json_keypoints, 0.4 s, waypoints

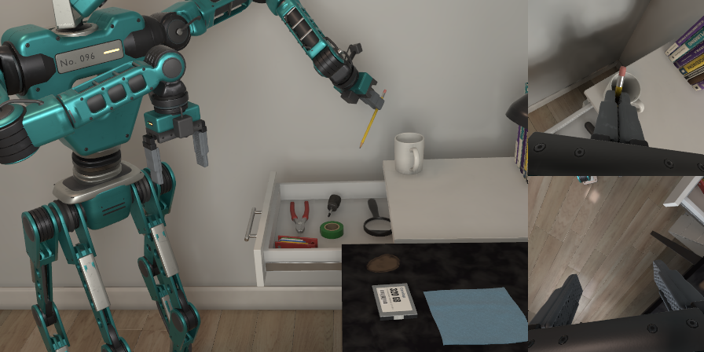R 410 5 381, 0 0 -100, 0 100 0, 94. L 317 672 307, 10 72 -69, 99 0 15, 6. Camera 1450 -579 911, -72 54 -43, 63 77 -8
{"right": {"points": [409.6, 4.7, 501.4, 409.6, -52.3, 381.4, 409.6, 61.7, 381.5]}, "left": {"points": [304.1, 585.8, 389.9, 329.5, 672.0, 309.4, 303.8, 672.0, 305.5]}}

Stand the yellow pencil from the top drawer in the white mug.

{"right": {"points": [409.7, 4.7, 501.4, 409.7, -52.3, 381.4, 409.7, 61.7, 381.4]}, "left": {"points": [340.1, 681.9, 387.2, 386.6, 782.2, 339.4, 367.6, 788.9, 339.3]}}
